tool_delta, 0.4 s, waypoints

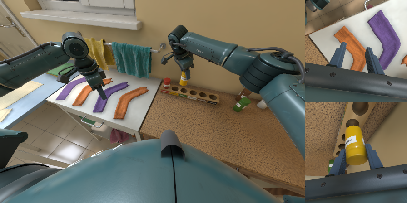R 183 331 475, 40 91 11, -28 1 96, 41. L -233 334 330, 0 100 0, -60 0 80, 43. Base. Camera 1268, 0 76 65, 100 0 0

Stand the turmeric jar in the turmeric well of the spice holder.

R533525510500501501496 L500500500 B500500500
